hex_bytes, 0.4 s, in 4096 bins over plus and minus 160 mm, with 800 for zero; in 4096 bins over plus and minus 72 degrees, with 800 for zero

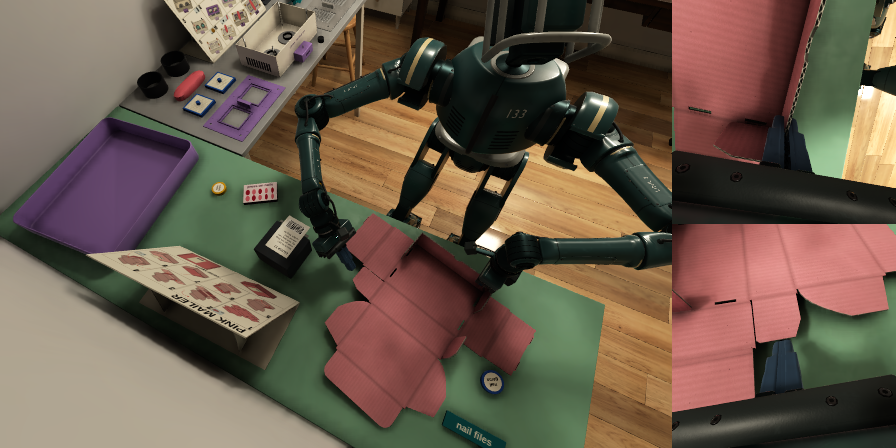R 7 881 334, 43 74 -52, -64 -16 -75, 0. L 356 881 289, -6 100 3, 64 1 77, 3. Base. Camera 1720, -3 88 47, 100 4 0

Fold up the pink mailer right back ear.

7D97EA9818068167ECFFF7F38008027FC804800FFA800800800
